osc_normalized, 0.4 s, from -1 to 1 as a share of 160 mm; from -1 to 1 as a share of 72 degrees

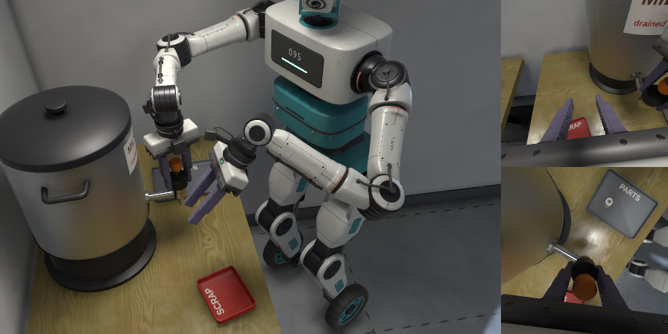R 525 -27 954, 0 0 -100, -100 5 0, 48. L 580 139 1011, 59 -24 -77, -38 -93 0, 48. Base. Camera 954 859 1837, -46 -60 -66, -79 61 -1

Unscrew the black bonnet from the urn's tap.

[0.000, 0.000, 0.000, 0.000, 0.000, 0.551, 0.41, 0.000, 0.000, 0.000, 0.000, 0.000, 0.000, 0.25, 0.000, 0.000, 0.000]
